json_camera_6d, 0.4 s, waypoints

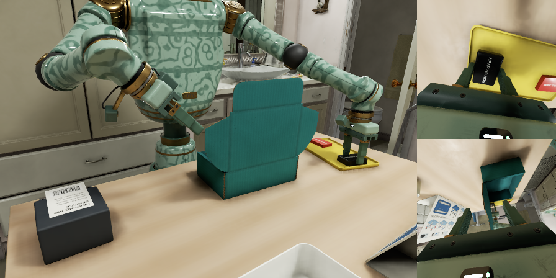R -43 -33 591, 64 55 54, -46 -28 84, 70. L 465 57 893, 0 94 33, -23 -32 92, 52. Base. Camera 372, 0 -94 -33
{"right": {"position": [-0.043, -0.033, 0.591], "rotation": [-0.617, 0.783, -0.075, -0.464, -0.285, 0.839], "gripper": 0.070}, "left": {"position": [0.465, 0.057, 0.893], "rotation": [-0.972, 0.082, -0.220, -0.235, -0.325, 0.916], "gripper": 0.052}, "base": [0.000, 0.000, 0.000]}

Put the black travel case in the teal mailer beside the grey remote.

{"right": {"position": [-0.043, -0.033, 0.591], "rotation": [-0.617, 0.783, -0.075, -0.464, -0.285, 0.839], "gripper": 0.070}, "left": {"position": [0.465, 0.048, 0.890], "rotation": [-0.972, 0.082, -0.220, -0.235, -0.323, 0.917], "gripper": 0.049}, "base": [0.000, 0.000, 0.000]}
